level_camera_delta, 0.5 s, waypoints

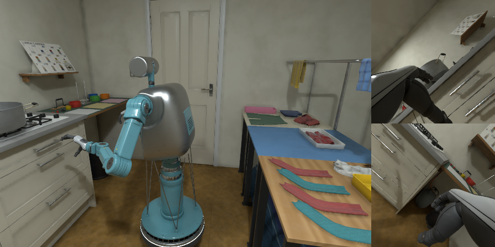R -516 494 1658, -6 100 1, -98 -6 18, 70, tips 15 5 124, 21 89 126, 4 89 125. L -686 480 1109, -85 50 16, 50 86 -9, 96, tips 15 12 123, 22 -106 124, 4 -106 125. Base. Camera 1322, 0 29 96, 100 0 0

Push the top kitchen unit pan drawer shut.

done
